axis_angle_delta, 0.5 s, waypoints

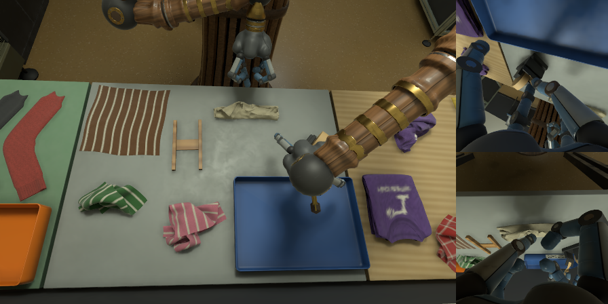R 335 -1 90, 43 0 -91, 64 70 30, 15, tips 0 0 179, 34 0 132, 0 34 132, -34 0 132. L 635 170 124, -43 36 -83, 64 -53 -56, 0, tips 0 11 182, 116 0 177, -1 -4 181, -116 0 177. Base. Camera 890 -125 800, -37 7 -93, 1 100 7

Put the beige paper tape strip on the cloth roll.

right position: 0.0 0.0 0.0; gripper: 1.5; thumb: 0.0 0.1 0.0; index: 0.0 0.0 0.0; middle: 0.0 0.0 0.0; ring: 0.1 -0.1 0.0
left position: -1.7 1.4 1.2; rotation: -0.22 -0.97 -0.14 0.2; thumb: 0.0 -3.3 -2.2; index: 0.0 0.0 0.0; middle: 0.1 4.1 -3.0; ring: 0.0 0.0 0.0
base: 0.0 -0.1 0.0
